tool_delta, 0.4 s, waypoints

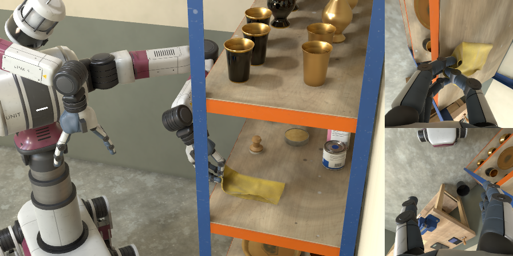R -334 936 1307, 0 100 0, 89 0 45, 126, tips 0 -75 145, 23 74 147, 0 74 147, -23 74 147. L 38 1166 1484, 53 83 -17, 79 -56 -25, 0, tips 0 0 144, 23 4 144, 0 -16 149, -23 2 144. Camera 1194, -2 55 83, 100 4 0

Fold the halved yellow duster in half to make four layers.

R500500500 L496561500519500500500t500489494i500500500m500515495r500500500
